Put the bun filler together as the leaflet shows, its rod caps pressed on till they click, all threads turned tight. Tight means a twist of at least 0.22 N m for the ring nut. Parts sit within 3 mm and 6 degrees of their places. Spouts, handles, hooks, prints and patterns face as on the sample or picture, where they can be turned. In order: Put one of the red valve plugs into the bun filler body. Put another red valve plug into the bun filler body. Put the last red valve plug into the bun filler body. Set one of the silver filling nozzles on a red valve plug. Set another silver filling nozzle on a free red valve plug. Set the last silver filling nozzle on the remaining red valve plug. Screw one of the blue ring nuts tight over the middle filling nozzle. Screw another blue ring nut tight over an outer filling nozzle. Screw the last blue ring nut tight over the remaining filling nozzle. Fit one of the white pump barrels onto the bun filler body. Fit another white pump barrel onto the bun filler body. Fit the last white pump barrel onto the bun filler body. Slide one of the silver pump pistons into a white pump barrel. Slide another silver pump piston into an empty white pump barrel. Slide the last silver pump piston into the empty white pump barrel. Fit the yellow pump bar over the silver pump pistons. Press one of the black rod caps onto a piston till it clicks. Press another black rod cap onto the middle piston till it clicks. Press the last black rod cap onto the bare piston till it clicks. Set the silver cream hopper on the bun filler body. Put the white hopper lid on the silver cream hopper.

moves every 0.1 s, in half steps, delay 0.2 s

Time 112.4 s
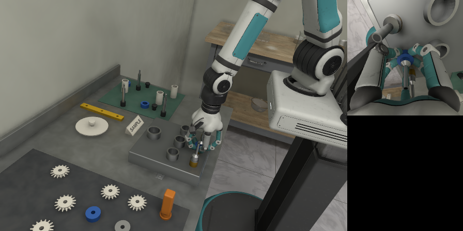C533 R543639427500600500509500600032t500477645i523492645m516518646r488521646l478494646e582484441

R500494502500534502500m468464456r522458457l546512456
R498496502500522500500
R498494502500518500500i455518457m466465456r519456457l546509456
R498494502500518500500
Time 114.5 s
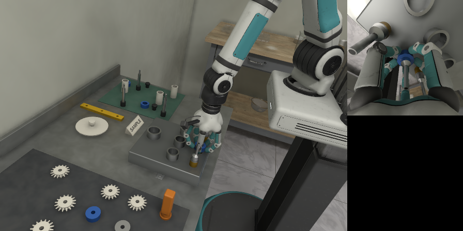C533 R543640427500600500533500594047t500468646i530490646m520524646r484527646l471491646e582484441

R502484502r498499501
R502466502
R501440504500494500500
R499418506500486500500r499500500
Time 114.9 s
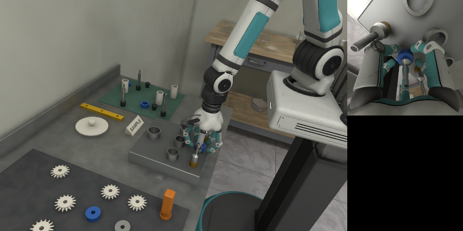C533 R543636427500600500533500594049t500467647i532490647m520526647r481527647l469490647e585482442

R488410521500476500500t500498500i501499500m501502500r498501500l498499500
R474418541500466500500
R460440562500456500500r499501500
R450468579500450500500i501500500
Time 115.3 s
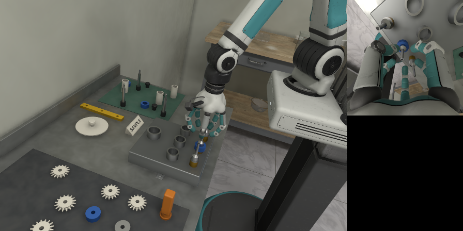C533 R540619431500600500516500599052t500466647i532489647m520527647r480527647l468490647e599475448

R443492586500446500500
R443508586502440500500
R443514586502436500500
R444514588502434500500
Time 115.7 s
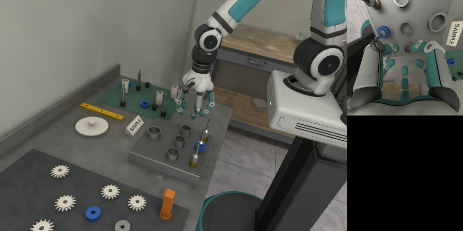C533 R528616448500600500477500597053t500466647i533489647m521528647r480528647l467489647e595476454

R444514588500434500500
R445514586500432502500
R445514586500430502500
R445514586502432502500
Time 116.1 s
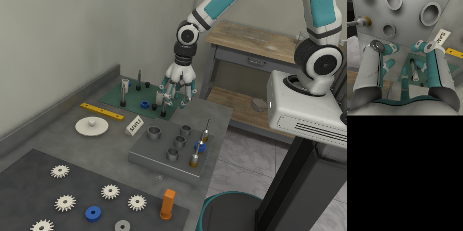C533 R516619467500600499433501574053t500466647i533489647m521528647r480528647l467489647e584481461

R445514586502434502500
R445512586500434502500
R446514588500438500500
R446516588500442500500
